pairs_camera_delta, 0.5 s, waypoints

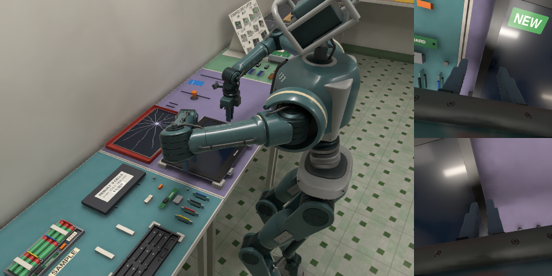R 102 -92 1569, 1 80 60, 47 -54 70, 13. L -66 97 1324, 1 80 60, 47 -53 70, 50. Base. Camera 937, -1 -80 -60

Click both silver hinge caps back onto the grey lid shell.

R: position x=+134 y=-35 z=+58 grip=+41 | L: position x=-32 y=+85 z=-97 rotation rx=-0.1 ry=+0.1 rz=-0.1 grip=+4 | base forward=+0 left=+0 turn_left=+0.0
